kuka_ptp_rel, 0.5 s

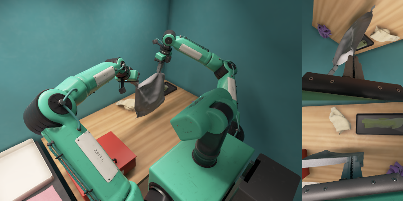R joints 121 55 -91 90 106 -102 28, 598 -351 330, 19 9 -98, 18 -98 -6, 2. L joints 136 12 -116 89 -27 41 -5, 568 -141 335, 13 -66 -74, 87 44 -24, 2. Torso joints 544. Base. Camera -63 374 841, 56 -56 -61, -69 -72 3

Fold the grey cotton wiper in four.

R: PTP_REL {A1 0.31, A2 0.99, A3 0.39, A4 1.30, A5 0.01, A6 0.85, A7 9.59}
R: GRIP(3.2)
L: PTP_REL {A1 -5.32, A2 0.90, A3 4.25, A4 -4.99, A5 -3.83, A6 4.26, A7 -14.33}
L: GRIP(2.5)
